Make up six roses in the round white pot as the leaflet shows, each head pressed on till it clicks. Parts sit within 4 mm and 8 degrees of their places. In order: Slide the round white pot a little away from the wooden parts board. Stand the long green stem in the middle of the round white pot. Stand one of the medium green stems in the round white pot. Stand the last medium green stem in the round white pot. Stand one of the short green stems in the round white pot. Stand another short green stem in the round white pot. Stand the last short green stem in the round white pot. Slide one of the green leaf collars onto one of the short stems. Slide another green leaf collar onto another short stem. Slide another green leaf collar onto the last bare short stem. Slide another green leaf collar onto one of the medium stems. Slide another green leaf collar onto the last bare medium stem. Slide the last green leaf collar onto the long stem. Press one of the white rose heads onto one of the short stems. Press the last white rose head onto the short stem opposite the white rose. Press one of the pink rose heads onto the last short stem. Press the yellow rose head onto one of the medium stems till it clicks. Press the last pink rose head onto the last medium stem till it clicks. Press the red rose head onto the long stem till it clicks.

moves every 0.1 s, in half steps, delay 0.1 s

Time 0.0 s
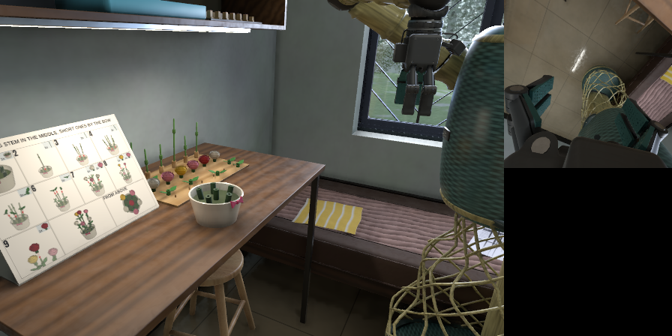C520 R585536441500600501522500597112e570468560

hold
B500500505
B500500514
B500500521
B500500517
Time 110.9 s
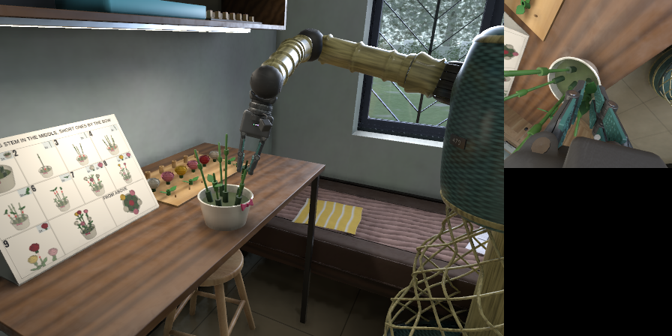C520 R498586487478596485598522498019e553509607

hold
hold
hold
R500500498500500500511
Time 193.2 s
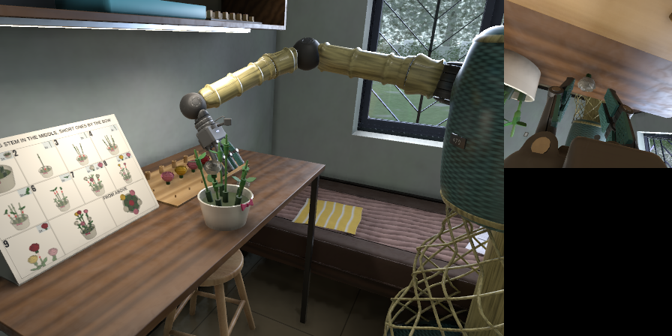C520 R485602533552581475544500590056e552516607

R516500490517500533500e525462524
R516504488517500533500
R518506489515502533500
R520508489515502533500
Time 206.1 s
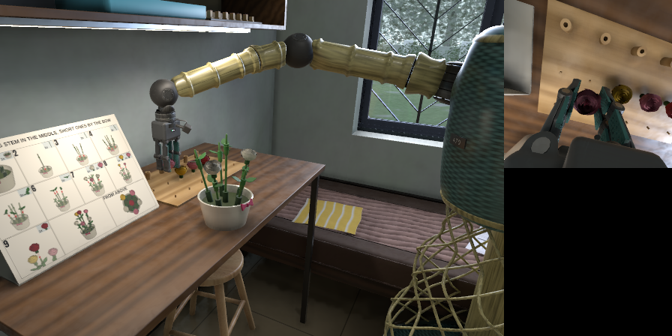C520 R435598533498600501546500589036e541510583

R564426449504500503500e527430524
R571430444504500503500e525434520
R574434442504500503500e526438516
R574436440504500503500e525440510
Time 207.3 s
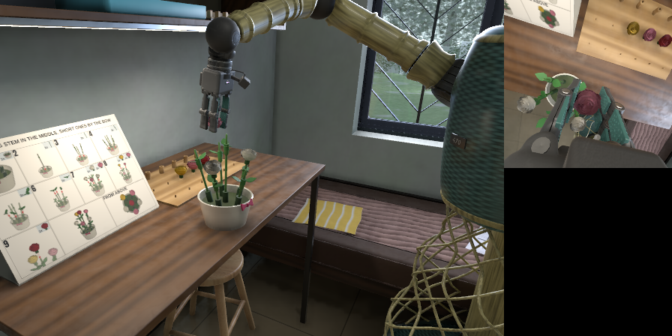C520 R477556498487599509546498589036e556473586

R554438427503500505500e512454459
R551452421504500503500e508460449
R545484420504500503500e499474443
R542516421e491488442
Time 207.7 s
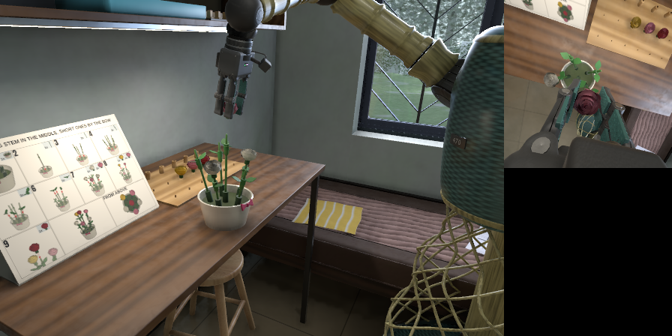C520 R489545480483598512547497588036e559462574

R537552427502500502500e482502443
R532576438502500502500e476514446
R521588455502500502500e472524455
R512586472e475528468
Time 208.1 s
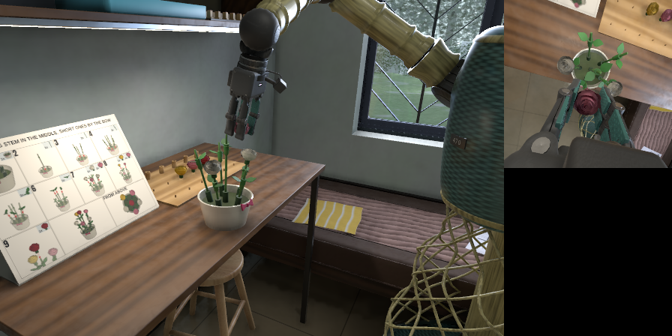C520 R496557467482597514547496588036e556463564

R504566486500498502500e483524481
R501546496e489516492
R500522500e494508499
hold
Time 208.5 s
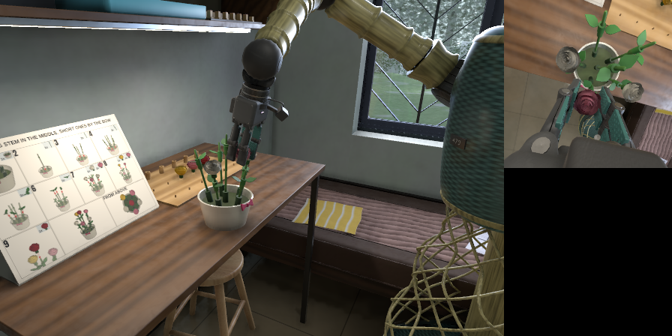C520 R496570464481597514546496589036e551468559

hold
hold
R516506502499500504500
R529514507501498506500
R525516508
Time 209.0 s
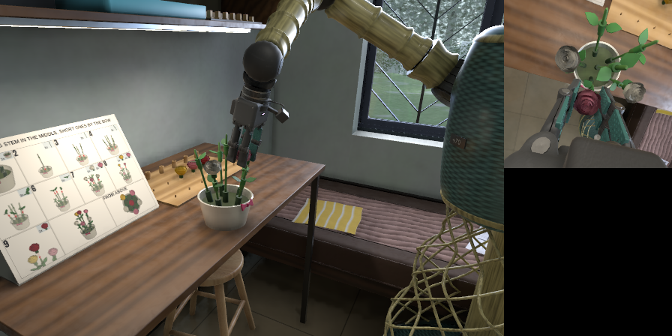C520 R497571465480597514546497589036e551467559

R509516505
R500518502e493512503
R498516502
hold
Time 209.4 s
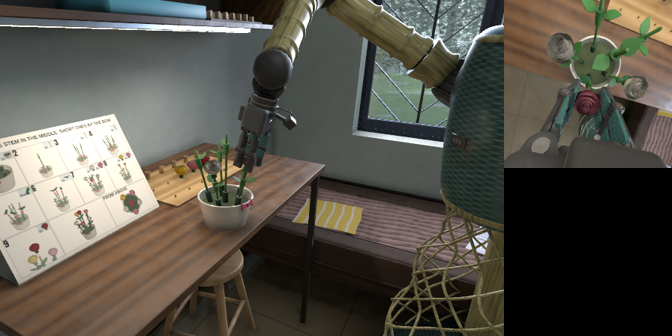C520 R500575466478597514545497589036e551468560

hold
hold
R502494498
R505482497
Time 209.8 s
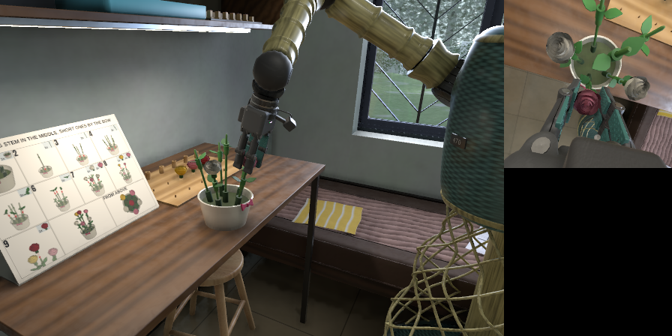C520 R500575466478597514545497589036e552467560

R499476494
R493476493
R485486494e497504495
R483496493
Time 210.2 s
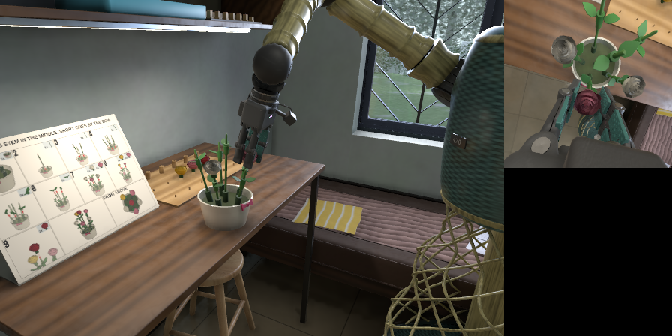C520 R500570465478597514545497589036e552466559

R486500496
hold
hold
R502500500
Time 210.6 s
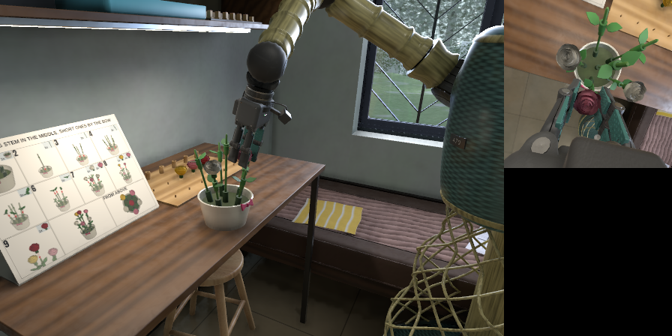C520 R497570464478597514545497589036e552467558

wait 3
R500500500
hold
hold
R502500500
hold
R506504503
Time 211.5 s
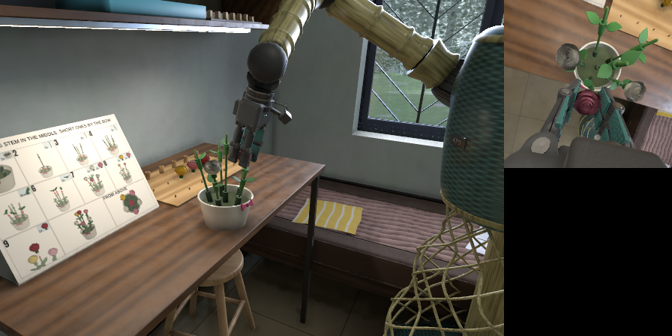C520 R497570464478597514545497589036e552467558

R517512509503500496500
R519516511
R509516507500500498500
R499514504
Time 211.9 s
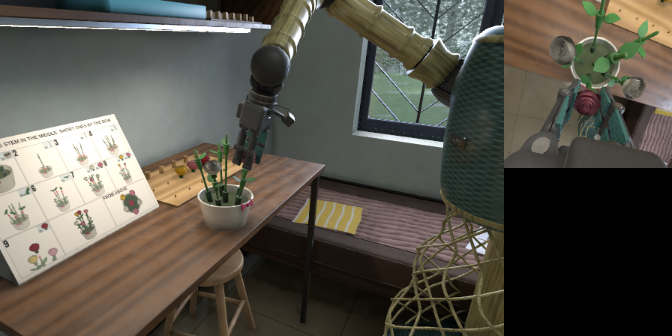C520 R500573466479597515545496589036e552467559

R498514502e493514503
R498510500
hold
R500500500
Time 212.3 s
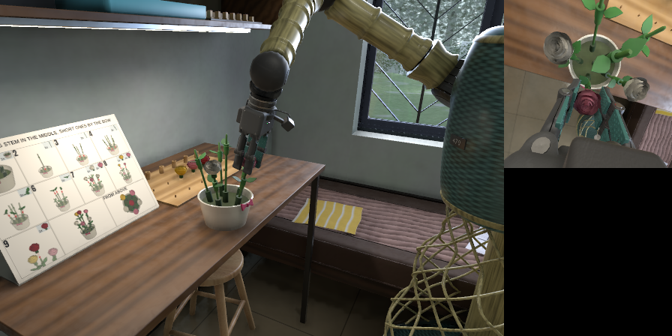C520 R500576466480597515545496589036e551469560

hold
hold
R498506500
R498512502
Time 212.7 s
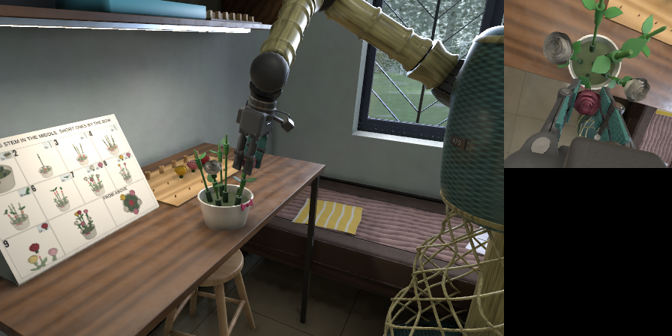C520 R500576466480597515545496589036e551469559

R498514502
R498512502
R497516504
R497520504
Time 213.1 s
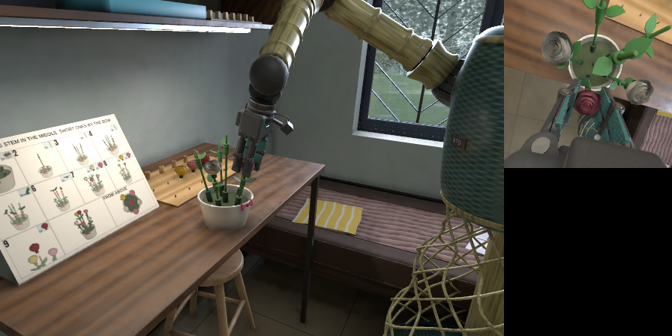C520 R499577467479597515545496589036e550470559

hold
hold
R499508504
R500500502
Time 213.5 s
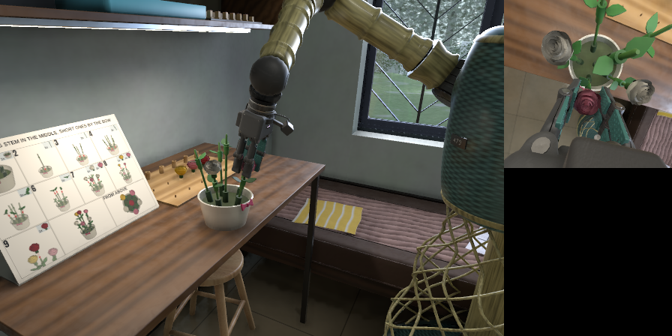C520 R499578466479597514545496589036e550470559

R500498500
hold
hold
R502500500502500498519
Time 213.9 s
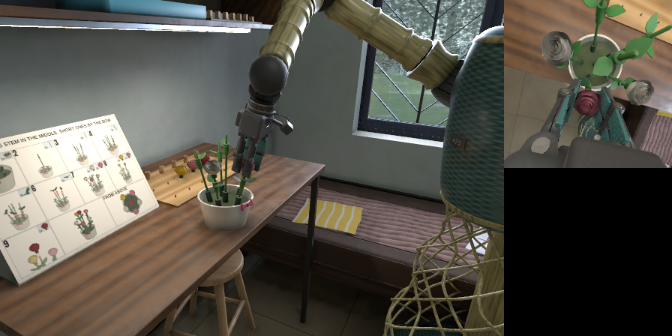C520 R499578466480597514545496589036e551469559

hold
R500500500500500500500
R500498500e497504506
R502488500e499500506
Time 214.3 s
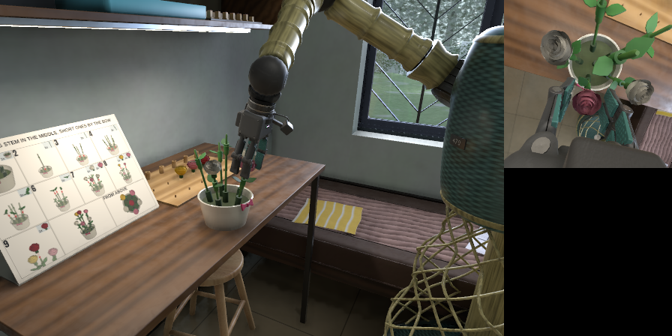C520 R499578467480597515545496589055e551469559

R507472497e508488503
R510450498e517476509
R515430506e523468520
R514424526e531466537
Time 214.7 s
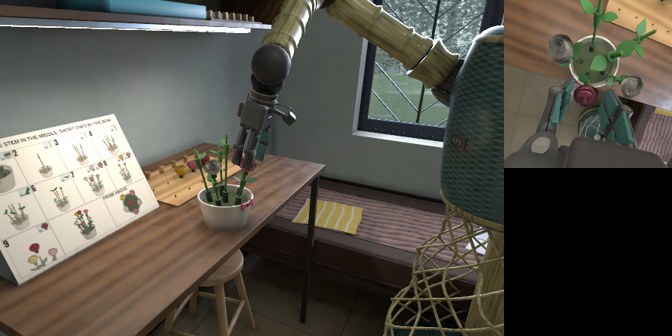C520 R501570466480597515545496589055e552467560

R511428550e534470558
R503442571e533480574
R491464588e530494581
R479490598500500498500e526508583
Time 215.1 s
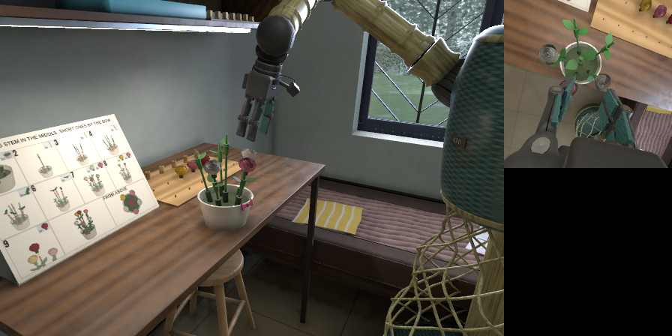C520 R502555481480597514545496589055e561461577

R467510598498500498500e519520578
R458524591e510528566
R451534584e504532553
R446542577500502500500e499536544
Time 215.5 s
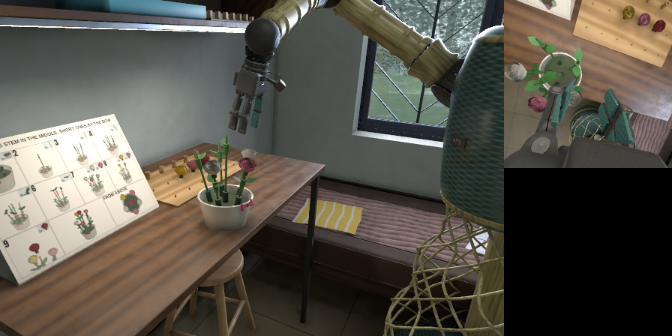C520 R493559501481597513545497589055e563466592

R440548572e494540538
R439548568e491540531
R435550565498500500500
R434550563
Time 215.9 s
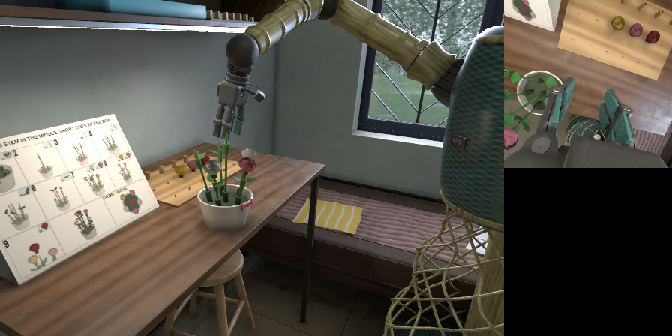C520 R480570517481597512546497589055e562475599

R434552561e485542516
R432552558498500502500e484546514
R430552558e482546509
R430550558e481544503
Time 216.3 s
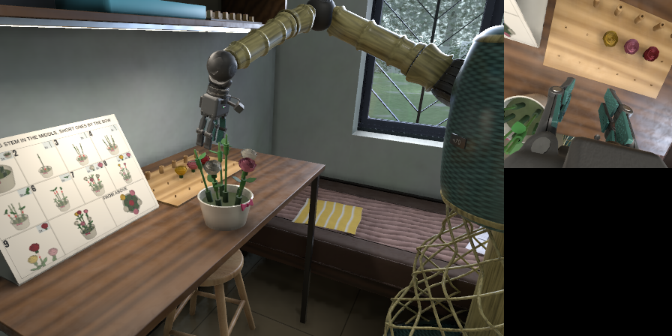C520 R467580529482598511546498589055e559482601

R429550556500500502500e480546501
R429552556e478548497
R429552556498500502500e479548495
R433552553e479548493
